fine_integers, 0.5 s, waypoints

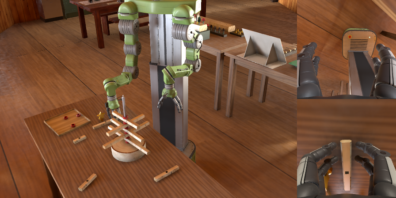R 417 -166 23, -1 0 -100, 48 88 0, 39, tips 19 -28 146, 18 27 147, -18 27 146, -18 -27 147. L 252 173 90, 0 0 -100, 0 -100 0, 126, tips 18 74 147, 18 -74 147, -18 -74 147, -18 74 147. Base. Camera 1846 910 1131, -76 -43 -48, -46 89 -6
41718,-16586,2283,-7810,-30368,39,3928,1876,-2797,14623,1842,2731,14680,-1842,2727,14644,-1842,-2743,14682,25174,17252,9012,31413,-1,-25,12610,1842,7401,14657,1842,-7408,14653,-1842,-7408,14654,-1842,7408,14653,0,0,0

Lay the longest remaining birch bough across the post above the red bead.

41708,-16602,1575,-7824,-30401,-2,3927,1869,-2865,14625,1842,2757,14682,-1842,2675,14638,-1842,-2711,14673,25159,17248,9012,31414,-1,-34,12610,1842,7401,14657,1842,-7410,14652,-1842,-7410,14652,-1842,7409,14652,-4,3,1
